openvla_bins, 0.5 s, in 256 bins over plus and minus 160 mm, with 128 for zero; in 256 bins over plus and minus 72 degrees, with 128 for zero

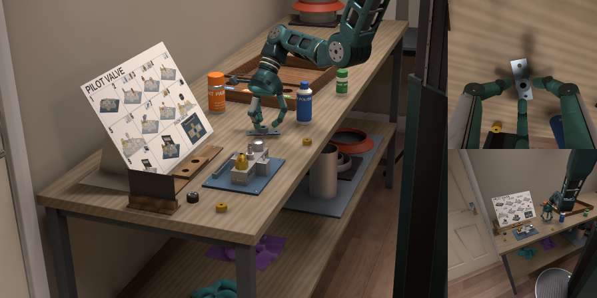R 116 -80 2023, -1 90 44, 64 -33 69, 43, tips 0 -30 152, 26 15 152, -26 15 152. Base. Camera 1636, -3 -91 -40

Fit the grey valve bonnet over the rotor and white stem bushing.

127 139 133 126 128 125 45 128 134 128 124 126 128 132 126 128 128 128 128
